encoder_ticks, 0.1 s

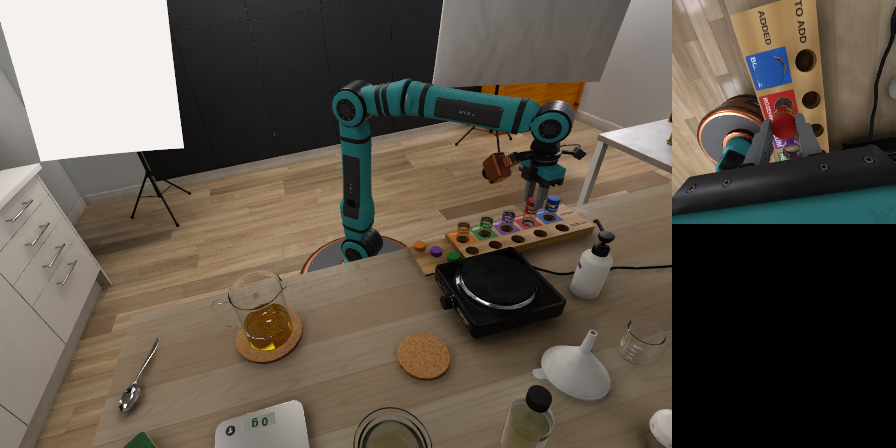R joints -41 -2 97 0 85 134, 499 374 1007, 0 0 -100, 100 -6 0, 31. Base. Camera 1166 -327 1603, -79 17 -59, 28 95 -12
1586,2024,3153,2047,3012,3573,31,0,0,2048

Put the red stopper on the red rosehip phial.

1586,2024,3162,2047,3004,3573,44,0,0,2048
